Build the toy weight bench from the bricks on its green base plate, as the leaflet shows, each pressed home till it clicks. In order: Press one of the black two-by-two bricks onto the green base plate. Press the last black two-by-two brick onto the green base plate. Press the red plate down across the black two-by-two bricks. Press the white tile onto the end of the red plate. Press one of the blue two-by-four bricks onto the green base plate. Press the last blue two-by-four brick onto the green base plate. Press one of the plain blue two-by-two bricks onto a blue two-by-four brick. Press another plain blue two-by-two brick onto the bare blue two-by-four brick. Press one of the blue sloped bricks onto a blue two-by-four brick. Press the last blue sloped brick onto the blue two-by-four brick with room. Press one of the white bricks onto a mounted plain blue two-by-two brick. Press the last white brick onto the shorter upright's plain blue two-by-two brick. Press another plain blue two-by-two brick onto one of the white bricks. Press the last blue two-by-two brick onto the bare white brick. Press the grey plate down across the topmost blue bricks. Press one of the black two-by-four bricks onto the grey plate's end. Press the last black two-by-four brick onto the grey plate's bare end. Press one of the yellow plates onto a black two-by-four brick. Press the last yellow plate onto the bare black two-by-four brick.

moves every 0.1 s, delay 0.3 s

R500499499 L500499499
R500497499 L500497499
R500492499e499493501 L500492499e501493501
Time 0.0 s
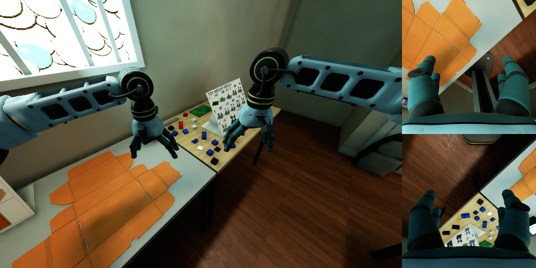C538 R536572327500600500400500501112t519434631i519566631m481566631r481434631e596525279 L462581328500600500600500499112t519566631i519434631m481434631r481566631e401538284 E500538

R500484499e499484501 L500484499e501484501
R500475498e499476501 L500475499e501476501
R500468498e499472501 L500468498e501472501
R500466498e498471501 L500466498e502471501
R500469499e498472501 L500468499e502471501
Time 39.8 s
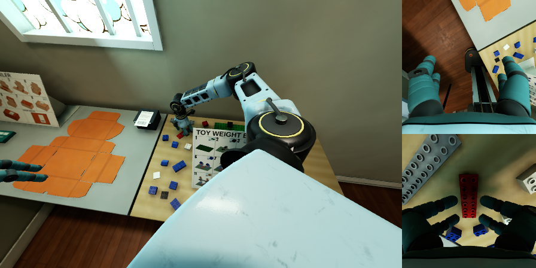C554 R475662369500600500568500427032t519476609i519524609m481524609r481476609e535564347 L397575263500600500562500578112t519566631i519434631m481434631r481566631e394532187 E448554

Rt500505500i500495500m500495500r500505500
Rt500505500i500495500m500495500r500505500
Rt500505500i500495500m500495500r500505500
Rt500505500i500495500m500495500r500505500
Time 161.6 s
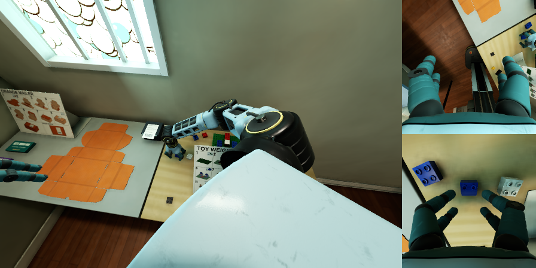C554 R462688343500600500597500474045t519469631i519530631m481530631r481470631e526591335 L397575263500600500562500578112t519566631i519434631m481434631r481566631e394531187 E448554

Rt500518492i500470487m500472487r500527487
Rt500529485i500457474m500460474r500540475
Rt500529485i500457472m500468477
Rt500530485i500455471m500474481r500526482
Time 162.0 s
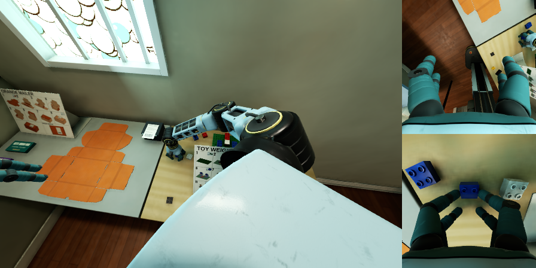C554 R462690343500600500597500474028t519478631i519523631m481520631r481480630e525592334 L397575263500600500562500578112t519566631i519434631m481434631r481566631e394531187 E448554

hold
hold
R501483499
R502467500500502500500
R507456503500508500500
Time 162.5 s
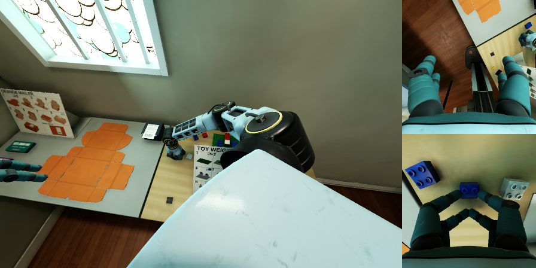C554 R462691343500600500597500474025t519481629i519521631m481505625r481495625e525592334 L397575263500600500562500578112t519566631i519434631m481434631r481566631e394531187 E448554

R515457506500518500500e524477516
R526461510499531500500
R535466514499542499500
R540471517499548499500
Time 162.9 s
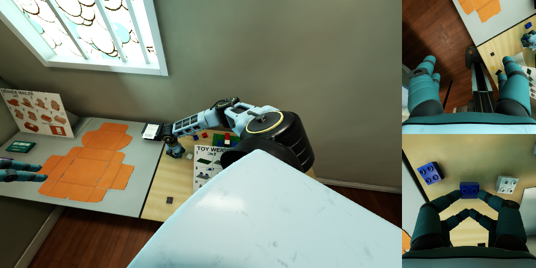C554 R463682343500600500596500472025t519481629i519521631m481505625r481495625e529588337 L397575263500600500562500578112t519566631i519434631m481434631r481566631e394532187 E448554

R543475518499551499500
R543480518499552499500
R543483518499552499500
R542488518499552499500t499529486i500455470m500473481r500526481
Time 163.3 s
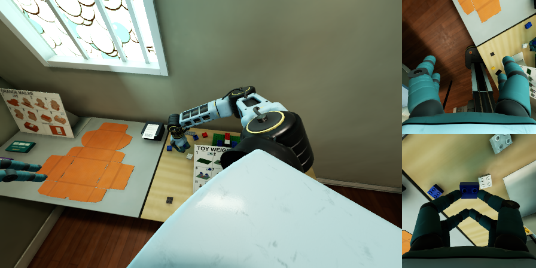C554 R473670348500600500576500435025t519481629i519521631m481505625r481495625e541580341 L397575263500600500562500578112t519566631i519434631m481434631r481566631e394531187 E448554

R542491518499552499500
R542495518499552500500
R543498517499551500500
R542501517499551500500
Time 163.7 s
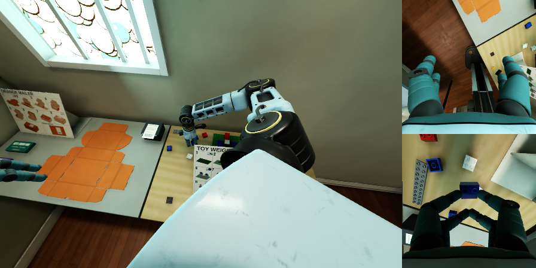C554 R487664354500600499525499403025t519481629i519521630m481505625r481495625e553573341 L397575263500600500562500578112t519566631i519434631m481434631r481566631e394531187 E448554

R542503517499551499500
R542506518499551499500
R542508518499551499500
R542510518500551500500
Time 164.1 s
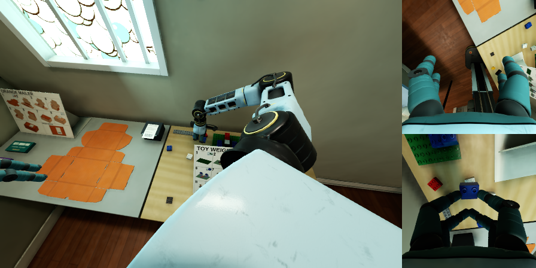C554 R501663360499600498465498406025t518481629i519521630m481505626r481495625e562566339 L397575263500600500562500578112t519566631i519434631m481434631r481566631e394531187 E448554

R542512517500551500500
R542514517500551500500
R541516516500550500500
R535517514500542500500
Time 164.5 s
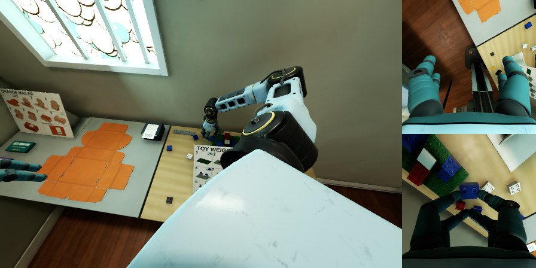C554 R515666367499600497418498443025t518481629i519521630m481505626r481495625e567562338 L397575263500600500562500578112t519566631i519434631m481434631r481566631e394531187 E448554

R527518511500533500500
R516519506501519500500
R507520502501509500500
R502519499i500454469m500473480
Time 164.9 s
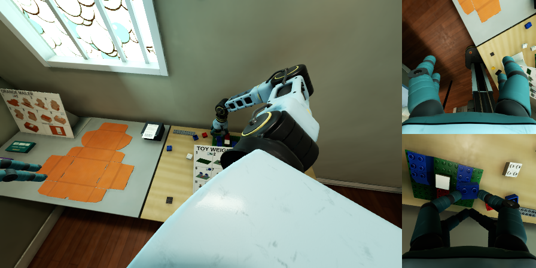C554 R529672373497600498400497498025t518481629i519521630m481505626r481495625e569561337 L397575263500600500562500578112t519566631i519434631m481434631r481566631e394531187 E448554

R500517498
R500511498
R500505498
hold
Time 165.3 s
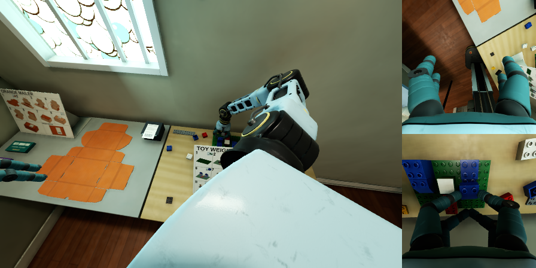C554 R533679374497600499401497515025t518481629i519521630m481505626r481495625e567565337 L397575263500600500562500578112t519566631i519434631m481434631r481566631e394531187 E448554

hold
R500500498500502501500
R500502497499504503500
R500503497
R500504497
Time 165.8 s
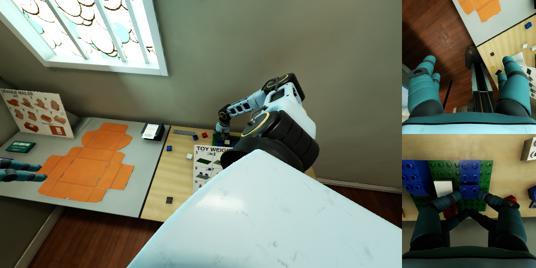C554 R533682374497600499401497514025t518481629i519521630m481505626r481495625e566568337 L397575263500600500562500578112t519566631i519434631m481434631r481566631e394531187 E448554

R500505498t501528487i499454469
R500507498500501500500i499454468
R500508498
R500510498i499455469
